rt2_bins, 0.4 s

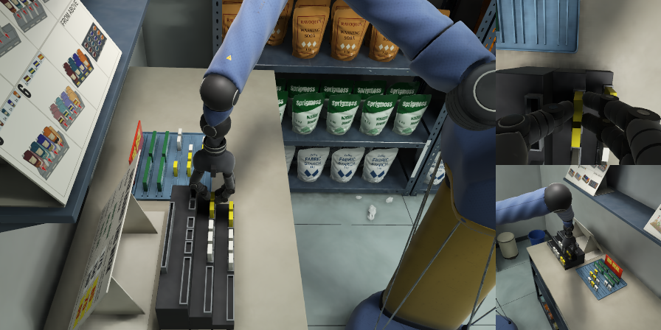R 199 -822 123, 2 -3 -100, -33 94 -4, 8, tips 0 -16 176, 15 14 178, -15 14 178. Base. Camera 947 -506 1037, -69 -20 -70, -32 95 5

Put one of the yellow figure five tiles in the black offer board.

0 128 128 128 128 128 128 230 128 120 130 128 135 130 128 136 130 128 128 128
